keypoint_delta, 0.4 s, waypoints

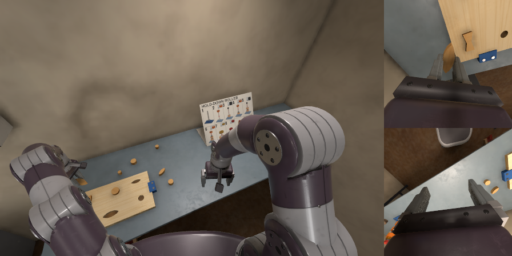R 100 611 311, 0 100 0, -100 0 -5, 94. L -583 747 388, 0 100 0, -13 0 -99, 26. Base. Camera 860, 0 69 72, 100 0 0

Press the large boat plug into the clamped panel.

R500500500 L521501485503500510498500491 B500500500
